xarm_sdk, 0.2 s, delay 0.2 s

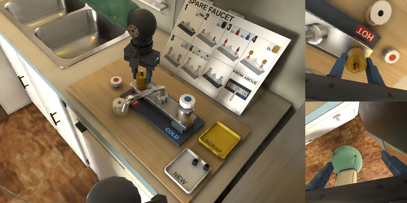R 467 -276 981, 0 0 -100, 0 -100 0, 110. L 747 118 1020, 0 0 -100, -51 86 0, 42. Base. Camera 451 -398 1575, 37 54 -75, 85 -53 3
right.set_servo_cartesian([467.5, -275.6, 981.0, 180.0, 0.1, 0.0])
right.set_gripper_position(850)
left.set_servo_cartesian([747.5, 118.4, 1019.6, -180.0, 0.1, -149.1])
left.set_gripper_position(326)
base.move(0.0, 0.0, 0.0)

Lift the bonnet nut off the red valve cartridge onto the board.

right.set_servo_cartesian([467.1, -275.4, 981.4, 179.9, 0.2, 0.0])
left.set_servo_cartesian([746.9, 118.7, 1023.4, -180.0, 0.1, -113.4])
left.set_gripper_position(243)
